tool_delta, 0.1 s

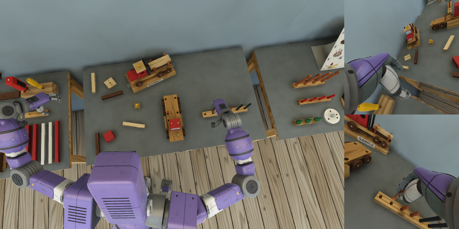R 238 1067 301, -1 100 6, -17 -6 98, 1, tips 15 40 124, 24 56 125, 5 56 125, -10 40 60. L -612 944 282, 0 100 0, -60 0 -80, 67, tips 15 -6 125, 24 -88 126, 6 -88 125, -10 -40 66. Base. Camera 1181, 0 97 25, 100 0 0

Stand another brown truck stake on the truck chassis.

R550508485500501486499t500511496i498493497m500494498r500501498 L500500500500500500501t500500500i500500500m500501500r500500500
